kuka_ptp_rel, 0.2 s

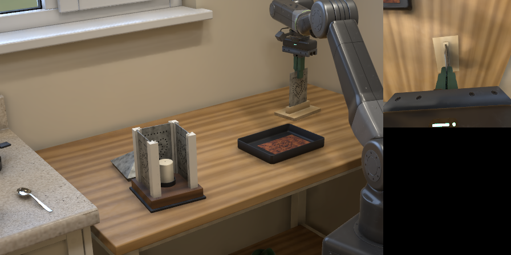R joints 32 58 30 0 92 -116, 622 -427 958, 0 0 -100, 99 -10 0, 1. Torso joints 367. Base. Camera -495 1210 1533, 66 -66 -36, -72 -70 -4

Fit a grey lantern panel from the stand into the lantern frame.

GRIP(0.0)
